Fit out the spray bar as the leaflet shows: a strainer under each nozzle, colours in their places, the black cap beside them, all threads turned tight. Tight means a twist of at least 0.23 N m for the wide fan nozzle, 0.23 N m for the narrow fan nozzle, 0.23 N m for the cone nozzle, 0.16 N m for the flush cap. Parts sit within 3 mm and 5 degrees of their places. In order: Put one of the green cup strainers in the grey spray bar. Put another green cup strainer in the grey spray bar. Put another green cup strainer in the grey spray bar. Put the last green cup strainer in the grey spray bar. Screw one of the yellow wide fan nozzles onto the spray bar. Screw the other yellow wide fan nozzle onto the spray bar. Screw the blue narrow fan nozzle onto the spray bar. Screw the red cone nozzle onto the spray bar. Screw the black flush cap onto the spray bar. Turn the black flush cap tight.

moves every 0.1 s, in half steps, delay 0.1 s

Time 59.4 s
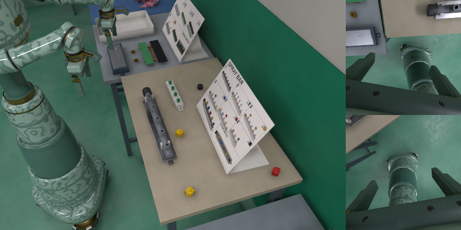C547 R410686460500600500500500400110e346635427 L424691546500600499501499400110e352632558

hold
R500504500 L500504500
R500514500e500514500 L500514500e500516498
R500528500e500532500 L498528500e498532496
R498540500e500542500 L498542500e498544496
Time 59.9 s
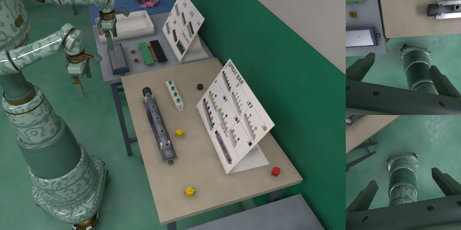C547 R410689460500600500500500400110e346638427 L424694546500600499501499400110e352635558

R500550500e500542498 L500550500e500544496
R500552500e500542498 L500550500e500544496
R500544498e500542498 L500544498e498544496
R500542500e500542498 L500542500e498542496
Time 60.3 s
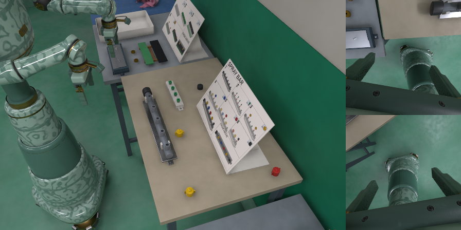C547 R411699460500600500500500400110e346647426 L424705546500600499500499400110e352644557

R498542500e500542498 L498542500e498542496
R498540500e500542500 L498540500e498542498
R500538500e500542502 L500538500e500542498
R500540500e500542502 L500540500e500544496
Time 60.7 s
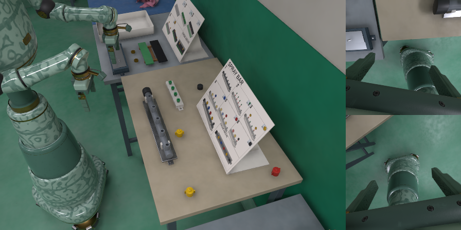C547 R410708460500600500500500400110e346656426 L424714546500600499501499400110e352653556

R500540500e500542500 L500540500e500544496
R500540500e500542500 L500540500e498544496
R500536500e500542502 L500534500e498544494
R500524500e498538504 L500522500e499540492
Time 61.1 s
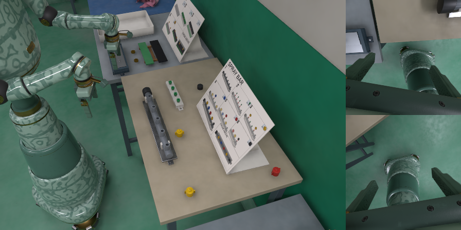C547 R411717460500600500500500400110e346665426 L424722546500600499500499400110e352662555

L500510500e499522492
hold
hold
hold
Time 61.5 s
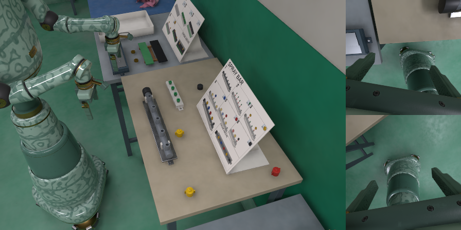C547 R410718460500600500500500400110e346668427 L424723546500600499500499400110e352665554

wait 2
R498498500 L498498500
Re498510506 Le498512498
R500500500 L500500500
R500502500
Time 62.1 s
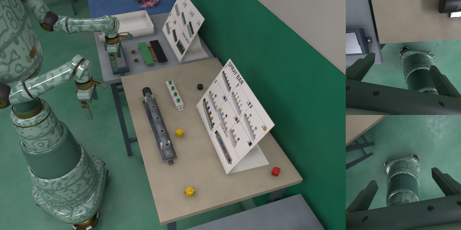C547 R410718460500600500500500400110e345669428 L424723546500600499500499400110e351667554

hold
hold
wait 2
R504500500500496498500
R514498501498492494500e504504498
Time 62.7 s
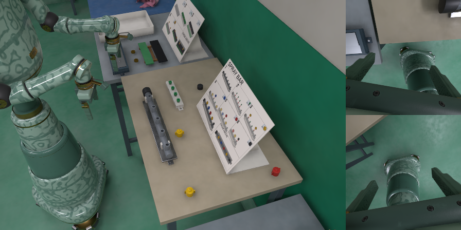C547 R411718460500600500500500400110e346669427 L424723546500600499500499400110e352667554

R524498502497488488500e506504496
R534496505495480484500e511502491
R544494505494474477500e515498485
R554492506492468473500e518496481
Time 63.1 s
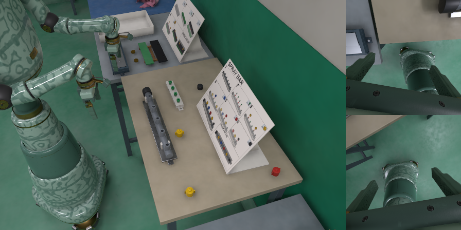C547 R416717461510599498512497401110e348669426 L424723546500600499500499400110e352667554

R564488507489460467500e522496478
R573482510485452463500e524496476
R579476512479444456500e526494472
R585468517474436452500e529492468
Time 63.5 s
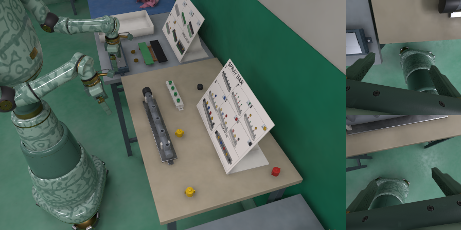C547 R431715463535594496539482410110e354668421 L424723546500600499500499400110e352667554

R588460523468428447500e531490466
R586452531460422443500e531488464
R579444540451416440500e533484461
R566440549443410437500e533482459
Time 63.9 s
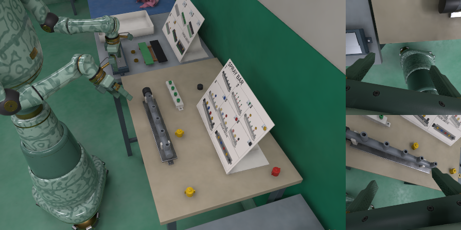C547 R449706469569573503564442449110e361665414 L424723546500600499500499400110e352667554

R551442560437404433500e534480457
R529448568429400430500e532478454
R502460570423400430500e532476454
R478476571418398427500e532474452
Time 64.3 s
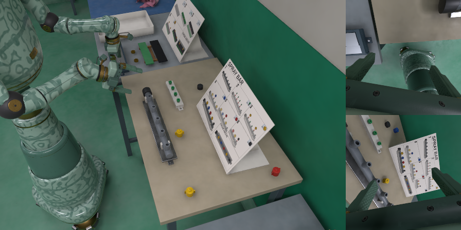C547 R458695482586541532534409526110e368661406 L424723546500600499500499400110e352667554

R465494559416398425500e534470453
R455512539418400425500e534466455
R447534516418400427500e532462456
R437556491417400429500
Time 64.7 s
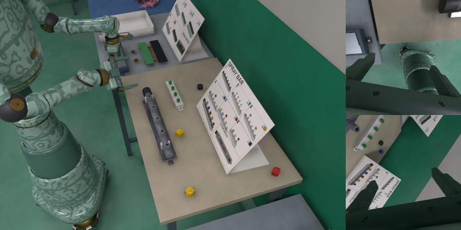C547 R450695493566528569451446569110e375654397 L424723546500600499500499400110e352667554

R445568462417404435500
R470572427418408441500 L498500500
R496568395420414447500e538450473
R506564370421420458500e534450475
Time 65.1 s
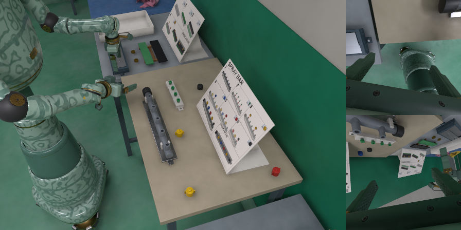C547 R441709482531551580405515527110e383644390 L424723546500600499500499400110e351667554

R514556351422428468500e534448477
R519542337427436478500e530448478
R521528331431442484500e526452482
R521512331435450491500e521456484
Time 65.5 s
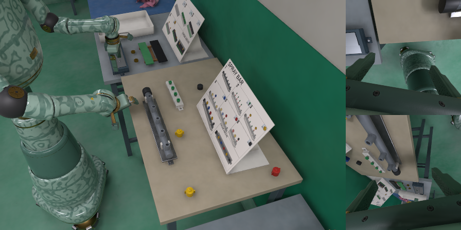C547 R445720450511583554414536463110e389634385 L424723546500600499500499400110e351667554

R519500341440460497500e517460485
R516490355448468502500e515464487
R514482375456474504500e513470491
R512480395463480505500e508474495
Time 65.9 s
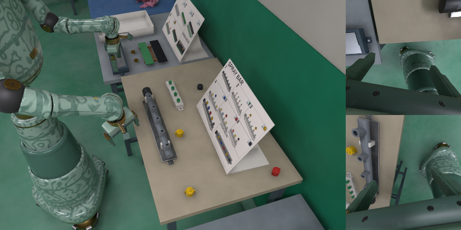C547 R449719418503598519431516430110e391627382 L424723546500600499500499400110e351667554

R507482416472486504500e506480494
R505484440480492502500e504486496
R501490466488496503500
R501494486
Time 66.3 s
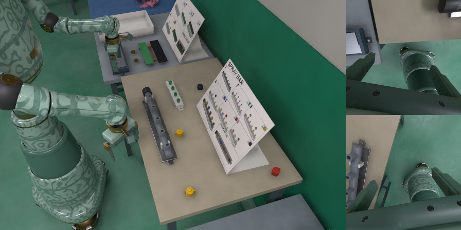C547 R451716402500600501437501422110e392624381 L424723546500600499500499400110e351667554

hold
hold
hold
hold
L502498494
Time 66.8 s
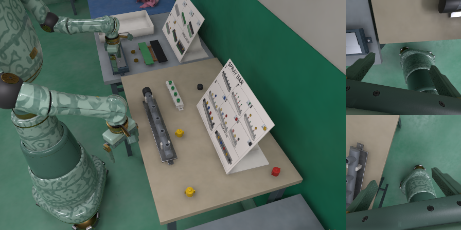C547 R451716402500600500437500422110e393623381 L424723546500600499500499400110e351667554

L512494481498504498500e510498501
L523490462494506496500e520496504
L533486444491510493500e528492504
L538480427489514493500e538486505
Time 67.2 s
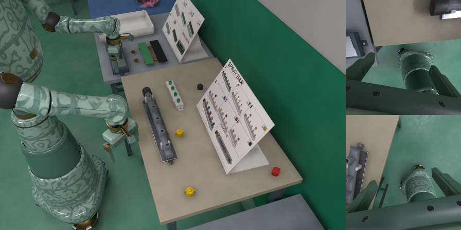C547 R451716402500600500437500422110e393624381 L429722538503600495496496400110e355666554

L541476413487516493500e548480506
L540474403487516493500e554476506
L532474400486518495500e559470509
L524476406488518497500e561464511
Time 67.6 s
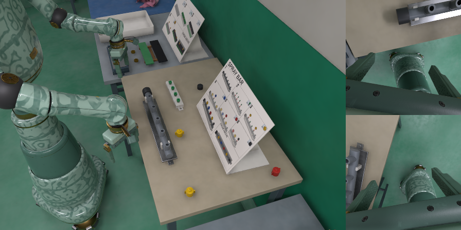C547 R451716402500600500437500422110e393624381 L437716519507599486483488402110e367661556

L515482417490516501500e563458511
L509488435494512504500e563452513
L503496456498508506500e561448515
L502502478502504506500e559446517
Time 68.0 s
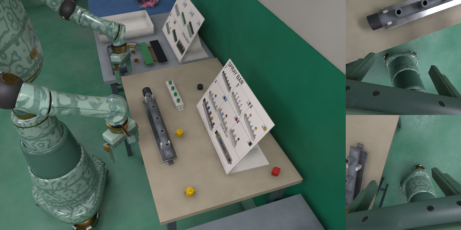C547 R451716402500600500437500422110e393623381 L440714504503598482475484405110e380651558

L504506502506498506500e553444518
L508508525507492507500e549442518
L513508543509488507500e543440519
L517506558512484505500e539442517
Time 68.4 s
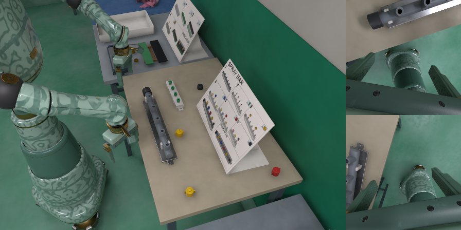C547 R451716402500600500437500422110e393623381 L441716508500599488480488403110e390639562

L521504566512482503500e533446517
L523500566510482501500e525454516
L523496564510482501500e519460514
L520494556508484501500e515466509
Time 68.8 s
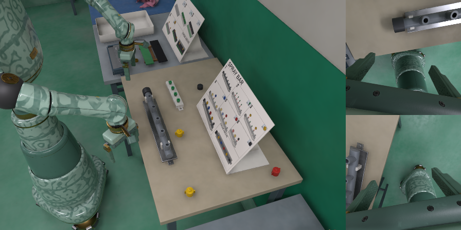C547 R451716402500600500437500422110e393624381 L446716522499600496493496400110e396629565

L517494543506488498500e511474507
L512496531506492498500e508482505
L505498516
hold
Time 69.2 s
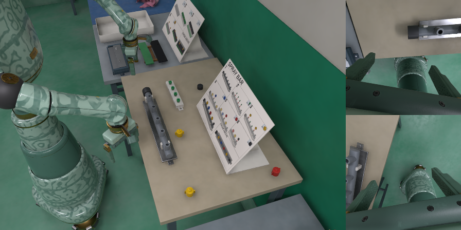C547 R451716402500600500437500422110e393624381 L449716529500600500500500400110e398625566

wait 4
L500498500
hold
hold
R500498500e499504492 L498498500e501504508
Re499506488 Le501506510
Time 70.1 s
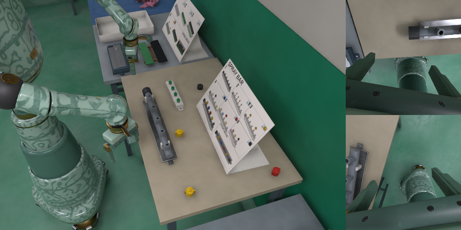C547 R451716402500600500437500422110e393624380 L449716529500600500500500400110e398625567

R498498500
Re499504490 Le501504508
Re499508488 Le503510512
Re499510486 L498500500e503512514
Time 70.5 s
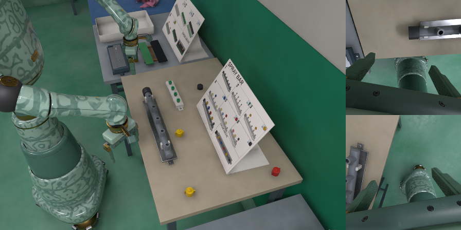C547 R451716402500600500438500422110e392625378 L449716529500600500500500400110e398627569

Re499508486 Le503510512
R500498500e499510488 Le503510512
Re499512486 L500498500e503512512
Re497514486 Le503514514
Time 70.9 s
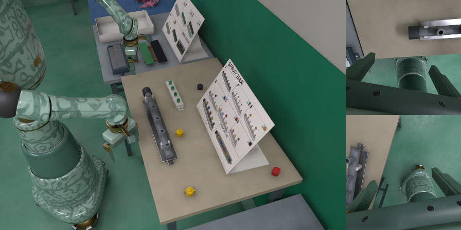C547 R451715402500600500438500422110e392627375 L449715529500600500500500400110e399629572

Re497516486 Le503514514
Re499514486 Le503514514
R500498500e499516486 Le503516514
Re497518486 Le503518514
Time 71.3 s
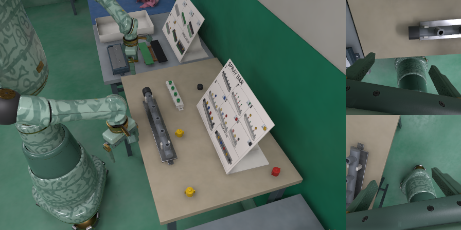C547 R451715402500600500437500422110e392631372 L449715529500600500500500400110e399633575

Re497518486 L500498500e503518514
Re497518486 Le503518514
Re499520486 Le503518512
Re497520486 L500500500500500500500e503520512
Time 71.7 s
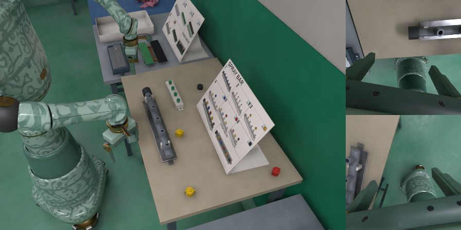C547 R451715402500600500438500422110e392635369 L449715529500600500500500400110e400637577

Re499520486 Le503520512
R498498500e499522486 L500498500e503520512
Re499524488 Le503520512
Re499522490 Le503518510
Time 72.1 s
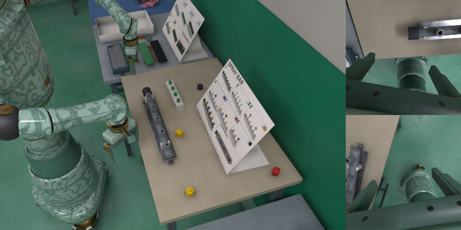C547 R451715402500600500437500422110e391640366 L449715529500600500500500400110e401641580

Re501520490 Le503518508
Re501520490 Le503518508
Re501522490 Le503518508
Re501522490 Le503518508
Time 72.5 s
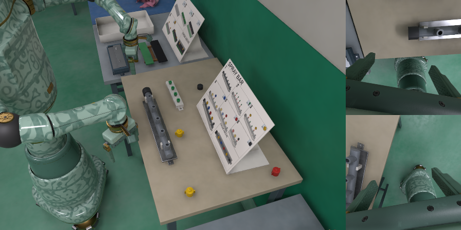C547 R451715402500600500437500422110e391644364 L449715529500600500500500400110e402645582

Re501522492 Le505520508
Re501524492 Le505522508
Re501524492 Le505520508
Re501524492 Le506520506
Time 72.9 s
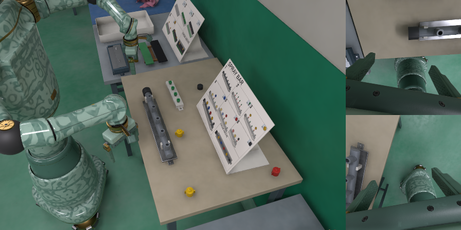C547 R451715401500600500437500422110e391649362 L449715529500600500500500400110e402649584

R500500502e503524492 Le506520506
Re503526492 L500500500e506520506
Re503526492 Le506522506
Re501526492 Le506520506
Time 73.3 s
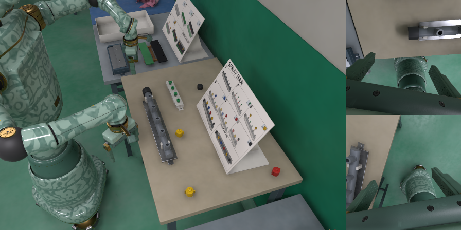C547 R451715402500600500437500422110e392655360 L449715529500600500500500400110e404654586

Re503526492 Le506520504
R498500500e502526494 Le506520504
Re502524494 Le506518504
Re502520496 Le506514502
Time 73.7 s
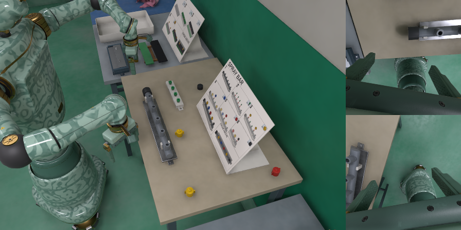C547 R451715402500600500437500422110e393660359 L449715529500600500500500400110e405658587

Re502518496 Le504516504
R500500502500498500500e502516496 L500500500e504512502
Le504512502
Re502514498 Le504512502
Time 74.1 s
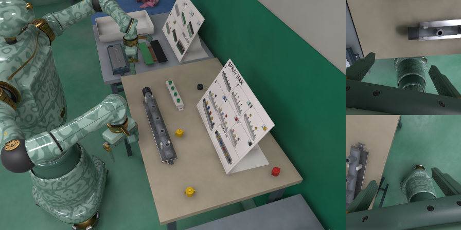C547 R451715402500600500438500421110e393664358 L449715529500600500500500400110e405660587

Re502512498 Le502508502
Re502512498 Le502508502
L498502500
Re500508498 Le502508502
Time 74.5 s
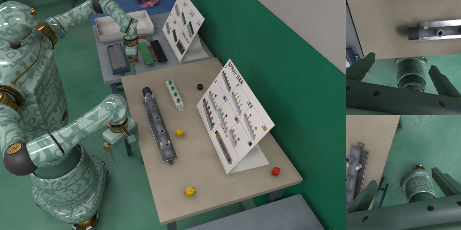C547 R451715402500600500438500422110e394666358 L449715529500600500500500400110e406662588

R498500500
hold
hold
hold
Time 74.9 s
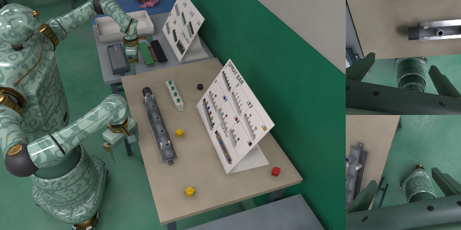C547 R451715402500600500438500421110e394666358 L449715529500600500500500400110e406663588

hold
hold
B501500500
B503500499
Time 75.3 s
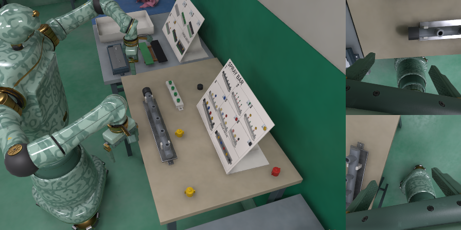C547 R451715402500600500438500421110e394666358 L449716529500600500500500400110e406663588

B506501497
B510501495
B513501494
B515501493
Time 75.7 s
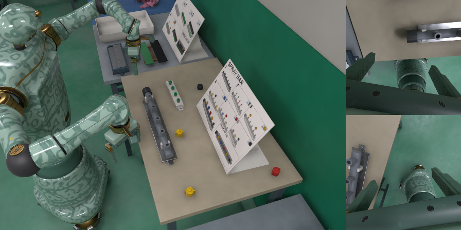C547 R454715400500600500437500422110e396666357 L453716528500600500498500400110e411663587

B517501491
B520501490
B522501490
B523502489
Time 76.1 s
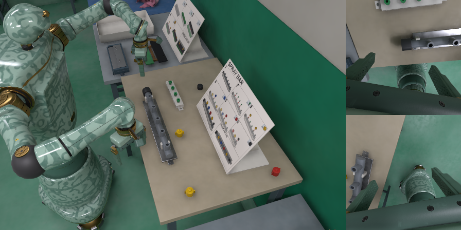C547 R460716397500600500435500424110e401666356 L463716525500600500496500400110e423663585

B524502488
B524502488
B525502488
B525501488
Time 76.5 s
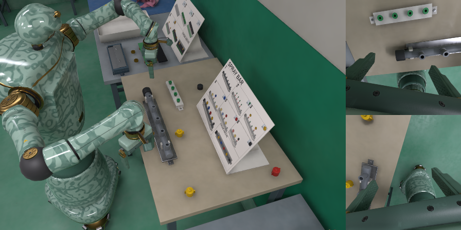C547 R468716393500600500432500426110e407666354 L475716521500600500492500400110e437663582

R500500500 B524501489
B522502489
B521502490
B519501491
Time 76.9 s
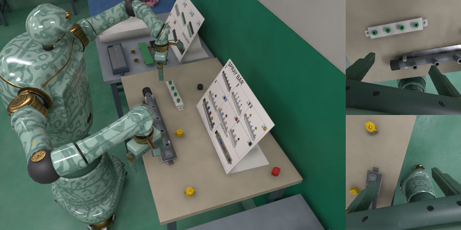C547 R474716389500600500430500429110e413667352 L486716516500600500489500401110e450663579

B517501492
B514501493
B511501494
B508501496
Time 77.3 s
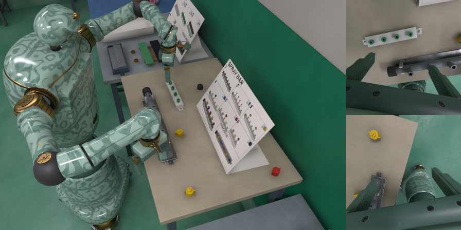C547 R479716387500600500428500430110e416667351 L493716513500600500487500401110e458663577

B505500498
hold
hold
hold
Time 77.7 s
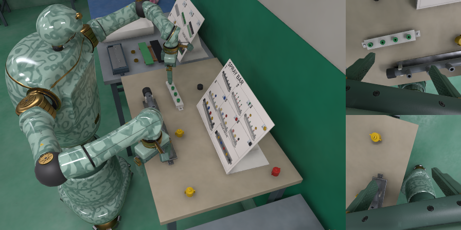C547 R480716386500600500428500430110e417667350 L494716513500600500486500401110e460663577

hold
hold
hold
R502498500500500500460 L500500498500500500460
R516500499500498500460 L513510493500500500460
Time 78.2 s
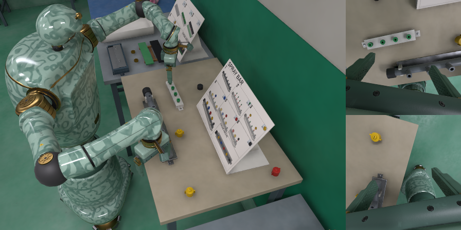C547 R480716386500600500428500430098e417666350 L494716513500600500486500401104e460663576

R534502497500494500460 L527524486500500500460
R561508493500492500482 L531556482500500500462
R583516491500490500500 L527586484
R589532491500490498500 L519604489
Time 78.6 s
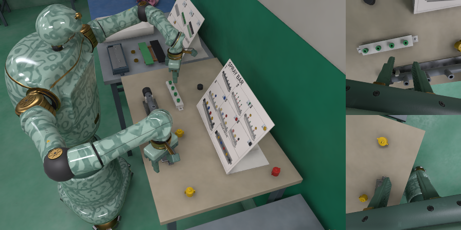C547 R492718385499600500432500427052e426666356 L500727509499600500486500401035e463669572

R585546491498490498500 L510604495
R571564492498490498500 L502584498
R557578492498490498500 L500558500
R541586495500490498500 L498528500
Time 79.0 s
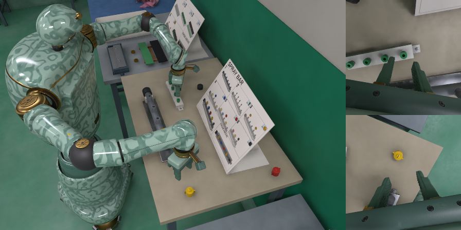C547 R507731383499600500438499422052e437672367 L502745509499600500486500401035e465680570

R526588496500490498500 L498508500
R512572497498490498500 L498500500
R504550498
R500524500500496498500
